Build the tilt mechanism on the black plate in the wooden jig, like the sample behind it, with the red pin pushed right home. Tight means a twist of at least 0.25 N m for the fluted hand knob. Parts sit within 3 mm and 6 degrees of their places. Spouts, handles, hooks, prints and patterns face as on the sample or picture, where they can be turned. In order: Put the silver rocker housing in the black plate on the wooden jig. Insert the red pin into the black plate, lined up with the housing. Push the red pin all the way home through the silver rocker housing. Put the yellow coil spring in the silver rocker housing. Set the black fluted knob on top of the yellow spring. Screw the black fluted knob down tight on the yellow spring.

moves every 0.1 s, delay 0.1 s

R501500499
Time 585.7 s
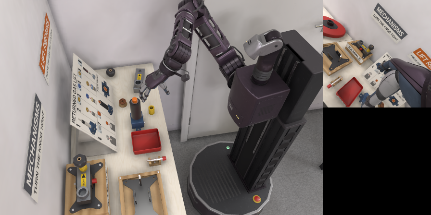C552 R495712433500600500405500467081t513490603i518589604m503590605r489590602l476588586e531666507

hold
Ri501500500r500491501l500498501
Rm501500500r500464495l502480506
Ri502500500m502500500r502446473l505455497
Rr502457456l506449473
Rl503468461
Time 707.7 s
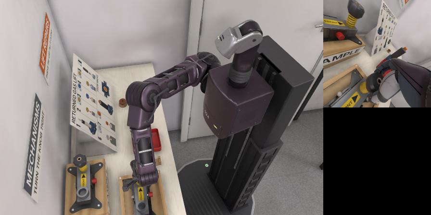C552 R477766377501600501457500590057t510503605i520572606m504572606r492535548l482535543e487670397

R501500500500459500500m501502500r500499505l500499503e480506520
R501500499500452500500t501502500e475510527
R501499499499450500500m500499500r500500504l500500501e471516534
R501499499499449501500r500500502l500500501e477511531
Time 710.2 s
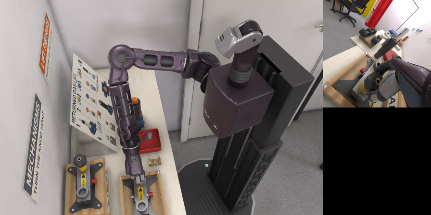C552 R478766376500600500516500401044t513507605i520564605m505564605r492534553l482533548e466673443

R501500499500535500500m500483495r500500498
R500500499500545500500r500500498l500500498e495548525
R500500499500550500500
R500500498500552500500r500500498l500500498
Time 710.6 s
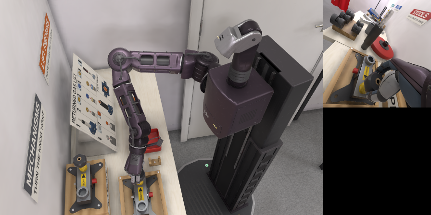C552 R478766376500600500459500409044t513508605i520564605m505564605r492534551l482533546e464690452

R501500498500552500500e501521470
R501500498500551500500e503498452
R502500498501551500500r500501498l500501499
R502500498501551501500e517453425
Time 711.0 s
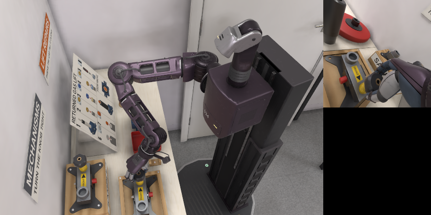C552 R478766376501600501408501460044t512508605i520564605m505564605r492534549l482534544e465691436

R501500498501551501500e526452426
R500500499500552501500e528464441
R501500499500552500500e525482456
R501500499500551500500t506531493r499501499l500501499e521492466
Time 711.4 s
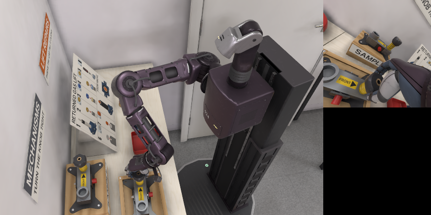C552 R477766377500600501405500531044t511508604i520564605m505565606r492535548l482534544e474677412

R501500498500550500500e517496474
R501500498500547500500t506529494i499486497m500483495e517495477
R501500498500541500500t502514499i499493499m500492498e527483471
R501500497500535500500t499500500i499500500m500500501r501499501l500499501e530481471
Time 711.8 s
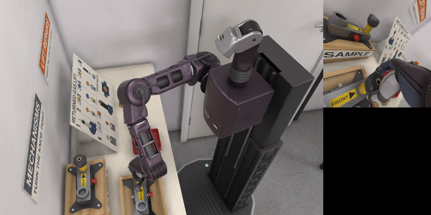C552 R477766378501600501443499582045t512508605i520564605m505565606r491535547l482535543e482673401

R501499496499524500500t499498500i500502500m500502500e522488480
R500500496499512500500t500496500i500504500m500504500e510496491
R500500497499496500500t501492500i500508500m500508499r500500502l500500501e501499499
R501500498499482500500t501496500i500509500m500508499r500498502l500500503e496499504
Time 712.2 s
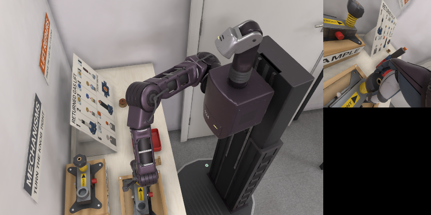C552 R477766377501600501460500591055t511504605i520570605m505571606r492534549l482534544e487670396

R501500499500468500500t501499500i500506500m500505499r500499504l500499502e489500512
R501500500500457500500t501502500i500501500m500501500l501498503e480506521
R501500499499451500500m500499500l501499503e473513529
R501499498499449500500r499501503l501500504e472516533
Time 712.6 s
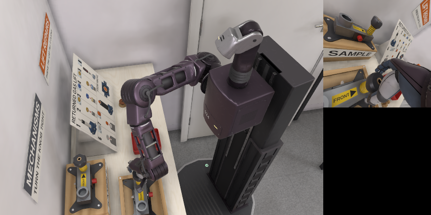C552 R477766377501600501417500556060t512503605i520575606m505576605r492533552l482533547e480673404

R501499498499449501500t500501500m500499500e479507529
R501500499499449501500r500500502e484499528
R502500499499449500500r500500501e482503535
R502500499500450500500e476515549
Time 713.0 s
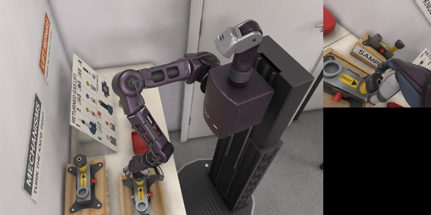C552 R478766376500600501401500486059t512503605i520575606m505575605r492534555l482533550e472675417

R502499499499450500500e478514554
R501500500499449500500e483516557
R502500500500448500500e487518560
R501500500500448500500t500501500m500499500e492520557
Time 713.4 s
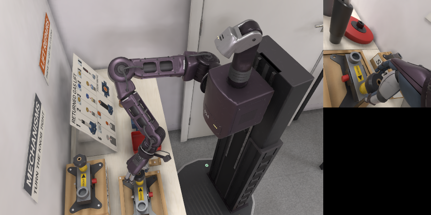C552 R479766376500600502443501418059t512504605i520575606m505575605r492534555l482533550e464682440

R500500500499449500500t500505500i500496500m500495500e497512544
R500500500499449499500e501493519
R501499499499454499500t500505500i500496500m500495500
R500498498499463500500t500504500i500496500m500495500
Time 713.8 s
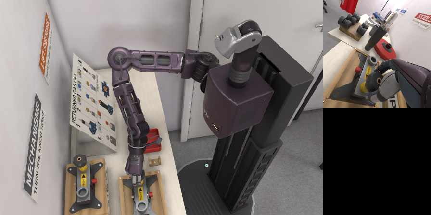C552 R479766377500600500501500400051t513507605i520571606m505570605r492534555l482533550e464679449

R499498498500477500500t500499500i500496500m500495500
R498499499500490500500i500495500m500495500
Ri500495500m500495500
Ri500495500m500500499
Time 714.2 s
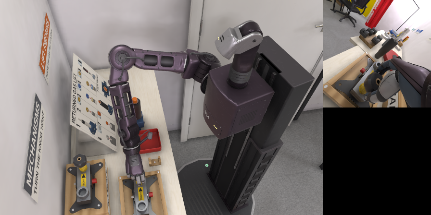C552 R479766377499600499522500402048t514505605i520566606m505566606r492534555l482533550e466671442

Ri500499500m500499500
Rt499513499i499494499m500493498r500500499l500500499
Rt500525497i499489498m500487497r500500497l500500498
R501500499500503500500t501532494i498484497m499484495
R501500498500512500500l501500498
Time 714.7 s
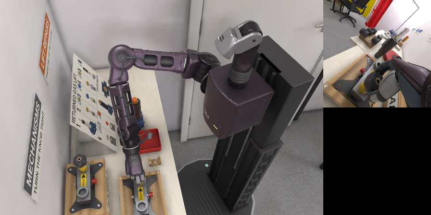C552 R478766377499600500520500402045t514507605i520564605m505565605r492534553l482533549e466672442

R501500498500524500500t501532493i498484496m499483495r500500498l501500498
R501500499501538500500t502533493r500500498e493551536
R500500499500547500500m500485496r500500498l500500498
R499500499500551501500e500543501
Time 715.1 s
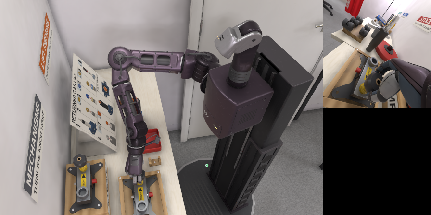C552 R478766376500600501464501407044t513507605i520563605m504564605r492534551l482533546e464690454

R500500499500551501500m500484495r500500498l500500498
R500500498500552500500e501516467
R501500498500551500500e502488448
R502500498500551500500t504533493r500501499l500501499
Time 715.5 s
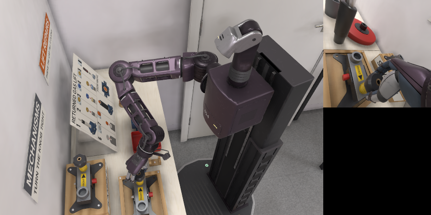C552 R478766376501600500411501455044t511508605i520563605m504564605r492534549l482533545e464696442

R501500499501551501500e519446422
R500500500501552501500t507532493r500501499l500501499e527452428
R500499500501552501500e528468443
R500500499501552500500e525483457
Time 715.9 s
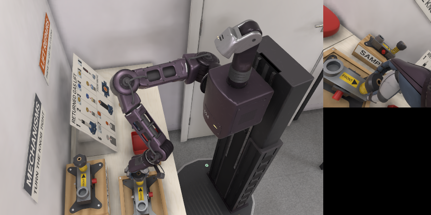C552 R477766377500600500403500525044t511508605i520563605m504565605r492535548l482534544e472678415

R500500499501551500500t508532493r499501499l500501499e521491467
R501499499500548500500e516497476
R501500499500544500500t506529494i499486497m501485495e517493478
R501500498500540500500t502513499i499493499m500493498e527483471
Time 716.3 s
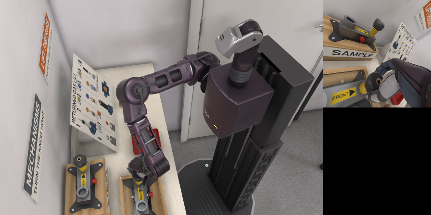C552 R477766377501600501434500575044t514508605i520564605m504565605r491535547l482535543e479675404

R501500497500534500500t498499500i499500500m500501500r501499501l500499501e530482471
R500499496500523500500t498497500i500502500m499502500e521489481
Rt499495500i500503500m500503500
R500500498499494500500t500494500i500508500m500507500r500500502l501499502e500498501
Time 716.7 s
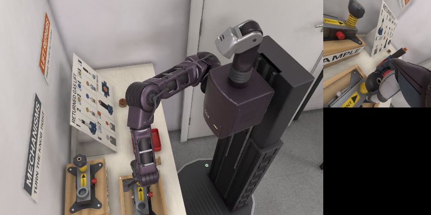C552 R477766377501600501463499593051t512505605i520568605m504569606r492534548l481534544e488671396

R501500499499480500500t500497500i500509500m501507500r500499505l501499503e495499506
R501499500500467500500t501500500i500506500e487501514
R501499500500456500500i500501500m501501500r500500502e479508521
R501500499500451500500r500500502l500500501e473513529
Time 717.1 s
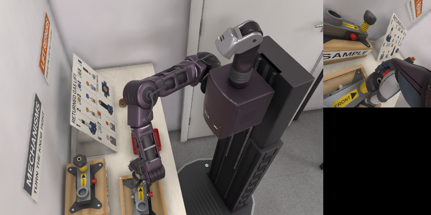C552 R478766377501600501428500569061t512503605i520576605m505576606r492534552l482533547e483671401

R500500498499449500500t500501500l500500501e472514534
R500500498499449500500l500500501e480506529
R501500498499448501500r499500502l500500501e484499528
R503500499499449500500l500499502e482504535
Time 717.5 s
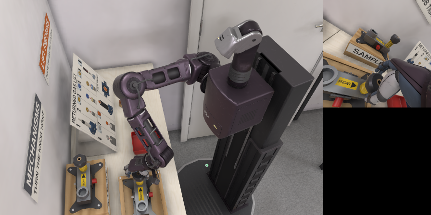C552 R477766376500600501400500503059t513504605i520575605m505575606r492533554l482533548e474674414

R503499499499449500500e475515552
R501499500499450500500l500500501e479515554
R500500500500449500500l500500501e483516558
R502500500500449500500e488520559
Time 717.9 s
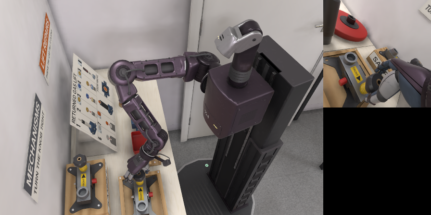C552 R478766376500600502430501429059t513504605i520575605m505575606r491533555l482533550e466680434

R501500500499449500500t500501500i500498500m500498500e492519558
R500500501499449500500t500504500i500495500m500495500e498508540
R501500500500448500500e501491516
R501499499499454500500t500504500i500495500m500495500
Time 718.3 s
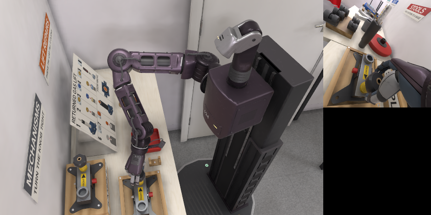C552 R479766377499600501486501401053t513506605i520571605m505571606r491533555l482533550e464683450

R500498498499464500500t500504500i500495500m500495500
R499499499499478500500t499499500i500495500m500494500
Rt499499500i500495500m500494500
Ri500495500m500497500
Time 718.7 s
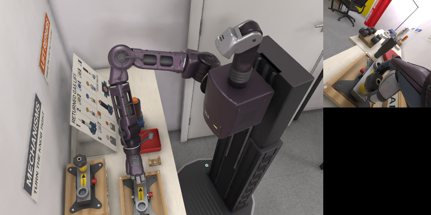C552 R479766376499600499522499402048t513505605i520565606m505566606r491533555l482533550e466672442

R499500500501500500500i500499500m500498499
Rt500513499i499494499m500493497r500500499l501500499
Rt501525497i499488498m499487496r500500497l501500498
Rt503536492i498482496m499481494
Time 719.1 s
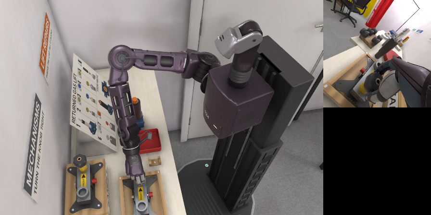C552 R479766377499600500522500402045t513508605i520564605m505565605r491533554l482533549e466671441

Rt504545485i498477493m499477491l501500498
R500499499500504500500i497477493m499476491r500500498l501500498
R501500498500514500500t504546483i497474492m499474490r500500498
R501500498500525500500r500500498l500500498
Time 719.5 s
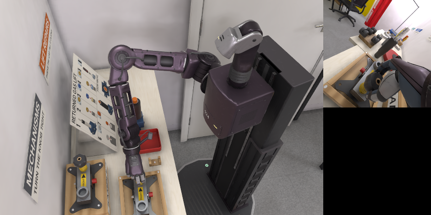C552 R479766376499600500509500400043t514508605i520563605m503563605r492533552l483533546e465675445

R500500499500534500500t503548482i498476493r500500498l500500498e494545533
R499500500500538500500
R500500499500540501500r500501498l500501498
R500500499500540501500e500528494
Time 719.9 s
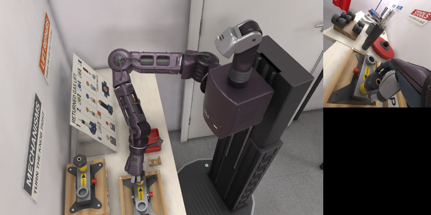C552 R478766376500600501457501410043t513508605i521562605m502564605r492534549l482533544e464692454

R500500499500539500500
R500500499500537500500e501515478
R500500499500532501500t503547482r500501499l500501499e501504473
R501500499500527501500e501492470
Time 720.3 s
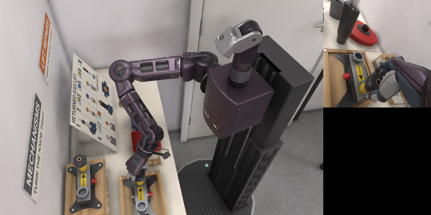C552 R478766376500600500419500441043t512508605i521562605m502564605r492534548l482534543e464698446

R501500499500525500500e502484468
R501500499500525500500e504473461
R501500500501525500500r500501499
R500499500501525500500e512468458
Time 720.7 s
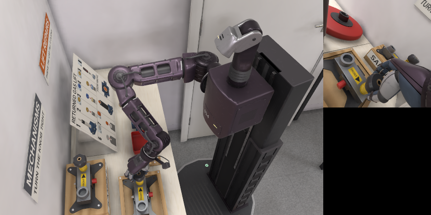C552 R478766376500600500404500473042t509508604i521561605m502564605r492535547l482535543e466689431

R501499500501524500500e514470461
R501499500501524500500e514477467
R501499500501525500500e514485471
R501499500500525500500t508547482i496477492m502474489e512489477
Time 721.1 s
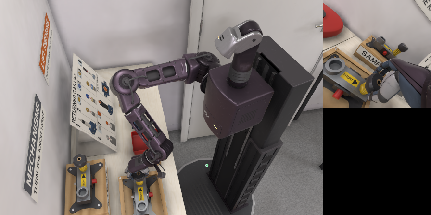C552 R477766376500600501400500503042t509508604i521561605m502564606r492536547l482535543e471680418

R501500500500524500500e512491479
R502499499500524500500e511493482
R502499499500525500500e510495484
R502499499500525499500e509497486
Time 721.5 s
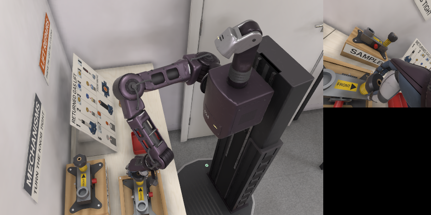C552 R477766376500600500409500540042t508508604i520562605m503565606r492536547l482535543e475677410

R502499499500525499500e508497488
R502499499500525500500t510547482i497476492e508499488
R502499499500525500500e507499490
R503499499500523499500e506498492
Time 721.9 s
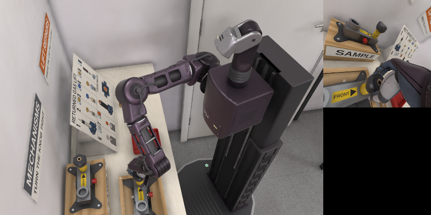C552 R477766377500600501428499569042t506509604i521562605m503565606r492536547l482535543e478676406

R503499499500517499500t513547482
R503499499500512499500e503499496
R503499499500510499500e506495494
R503499499500509499500t515547482m501472488e509492491
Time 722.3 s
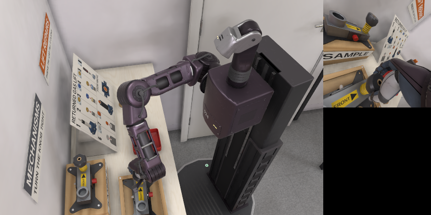C552 R477766377500600501440499580042t506509604i521562605m504566606r492536547l482535543e480675403

R502499499500498500500e498502502
hold
Rt515547481i495475491m497473489
hold
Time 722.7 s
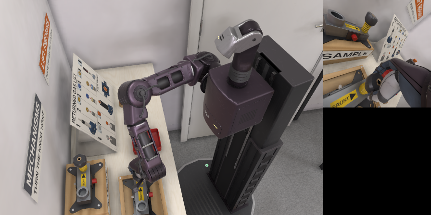C552 R477766377500600501437499577043t509509604i521562605m508565606r492536547l482535543e480676403

hold
R501500499500500500500
hold
Rt515547481
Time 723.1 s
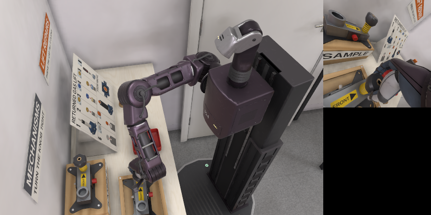C552 R477766377500600501436499577043t510509604i521563605m507565606r492536547l482535543e480676403

hold
Rt513540487i497479493m498478492
Rt505516498i498492498m499491498
Rt500499500i500501500m500501500
Rt500497500i499503500m501503500
Rt501496500i499505500m501504500
Rt502488499i499515500m500514499r500498502l500498502
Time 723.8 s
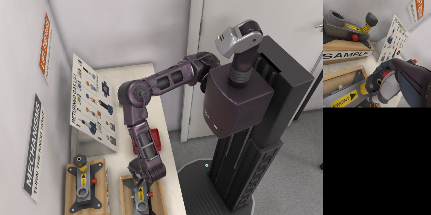C552 R477766377500600501436499577049t509506604i521565605m507568606r492536547l482535543e480676404

Rt502481498i499523499m499524499r500498505l500499504
Rt502485498i500517499m498519499
Rt502493499i500509498m499509499l501500502
Rt501500500i500503499m499501500r500500502l500500501
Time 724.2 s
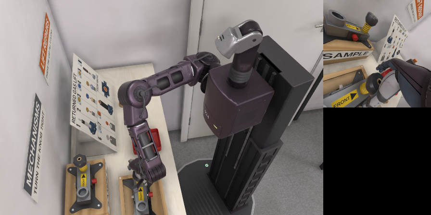C552 R477766377500600501437499577081t512488603i520587605m506590605r492534552l482533546e480676403

R501499500l500500501
Rr500500502l500500501
Rl500500501
Rr500500502l500500501
Rl500500501
Rl501499502
hold
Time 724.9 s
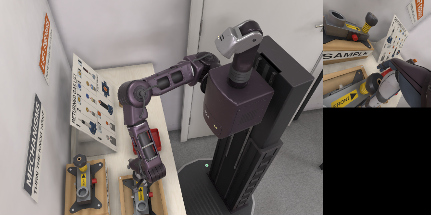C552 R477766377500600501437499577081t512489603i520589604m505590605r492534555l482532550e480676404

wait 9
R501499500
R501493500500501500500
R501485499
R502475500e504478503
R504467502e507468505
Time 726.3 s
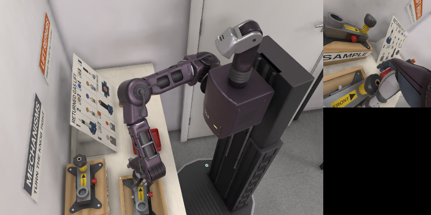C552 R477760377500600501437499578081t512489603i520589604m505590605r492534555l482532550e480671405

R514465508e510464505
R524469514e523455499
R527477516e536453491
R524485514e539461488
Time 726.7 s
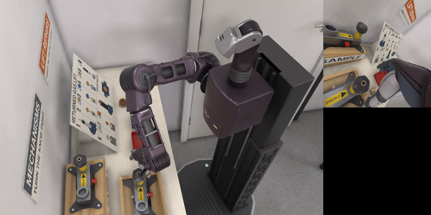C552 R483749381500600501437499578081t512489603i520589604m505590605r492534555l482532550e489654404

R519490511e532472491
R514492509e523481494
R508495506e512490498
Re504496500
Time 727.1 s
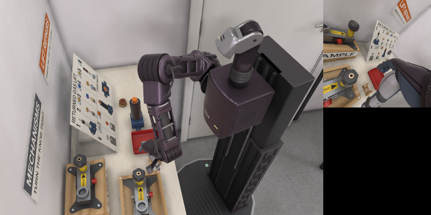C552 R491745385500600501437499578081t512489603i520589604m505590605r492534555l482532550e499645401

hold
hold
hold
hold
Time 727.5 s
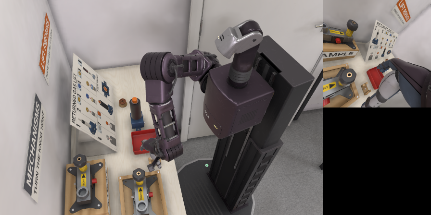C552 R491745385500600501437499578081t512489603i520589604m505590605r492534555l482532550e499645401

hold
hold
hold
hold
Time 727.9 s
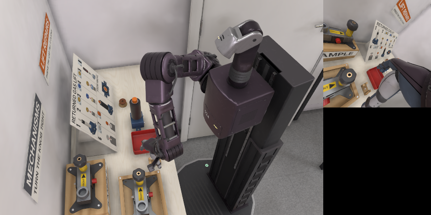C552 R491745385500600501437499578081t512489603i520589604m505590605r492534555l482532550e499645401

hold
hold
hold
hold
